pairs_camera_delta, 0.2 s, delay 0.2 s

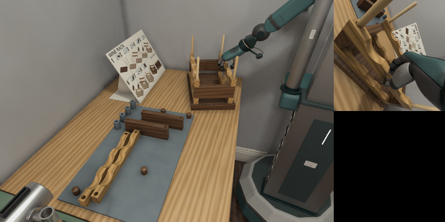R 313 -221 1109, 3 56 83, -100 3 1, 18, tips 16 30 125, 21 63 125, 5 63 126. Base. Camera 1403, -3 -80 -60

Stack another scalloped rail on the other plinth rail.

position x=+0 y=+0 z=+0 rotation rx=+0.2 ry=+0.2 rz=+0.0 grip=+5 thumb thumb_x=+0 thumb_y=-4 thumb_z=+0 index index_x=+0 index_y=+3 index_z=+0 middle middle_x=+0 middle_y=+3 middle_z=+0 | base forward=+0 left=+0 turn_left=+0.0
